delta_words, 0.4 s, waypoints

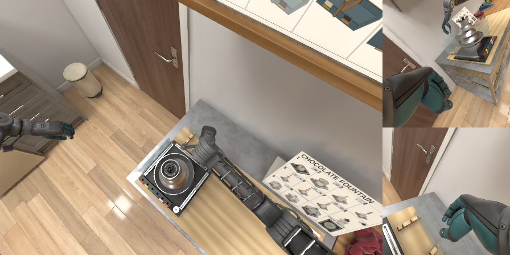R 64 753 241, 1 100 1, 28 -1 96, 17, tips 15 31 124, 21 63 126, 4 62 125, -12 63 121. L -582 723 239, -1 100 -1, -94 -1 -35, 14, tips 15 -32 124, 21 -61 125, 4 -61 125, -13 -61 122. Base. Head 0 68. Camera 984, 0 93 37, 100 0 0

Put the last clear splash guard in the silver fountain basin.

R right 12 down 28 away 53 cw 17t500500500i500500500m500500500r500500500 L right 1 away 1 tipaway 0 open 1t500500500i500500500r500500500 B500500500 E499500
